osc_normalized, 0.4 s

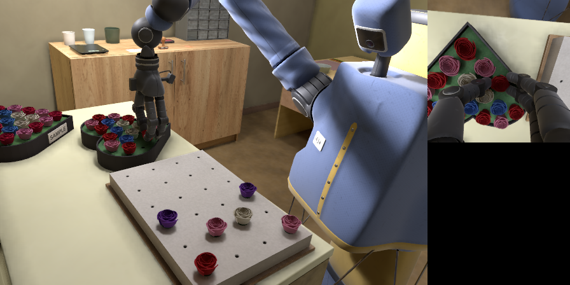R 655 -151 848, 0 3 -100, -35 93 3, 27, tips 0 -25 176, 15 24 178, -15 25 178. Base. Camera 750 730 1256, -28 -85 -44, -96 28 8

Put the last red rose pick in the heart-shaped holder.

[0.000, 0.000, 0.000, 0.000, 0.000, 0.000, 0.61, 0.000, -0.061, 0.016, 0.000, 0.051, 0.011, 0.000, 0.052, 0.011, 0.000, 0.000, 0.000]
